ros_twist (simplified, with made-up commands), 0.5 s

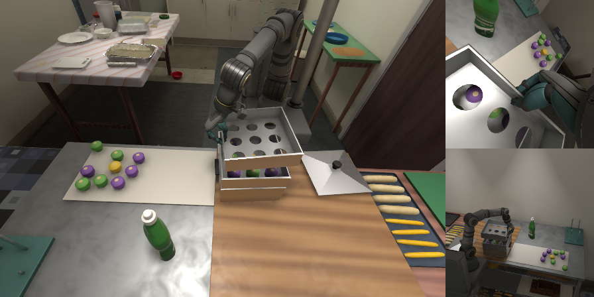R 394 -228 1095, -2 38 -92, 6 -92 -38, 0, tips 13 34 104, 20 44 106, 5 45 105. Base. Camera 864 -237 1554, -69 2 -73, -2 100 4

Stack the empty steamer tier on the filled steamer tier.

twist: {linear: {x: -0.001, y: -0.001, z: -0.017}, angular: {x: 0.00, y: 0.00, z: 0.00}}
gripper: {position: 0.000}
thumb: {thumb_x: 0.000, thumb_y: 0.000, thumb_z: 0.000}
index: {index_x: 0.000, index_y: 0.000, index_z: 0.000}
middle: {middle_x: 0.000, middle_y: 0.000, middle_z: 0.000}
cmd_vel: {linear: {x: 0.000, y: 0.000}, angular: {z: 0.000}}
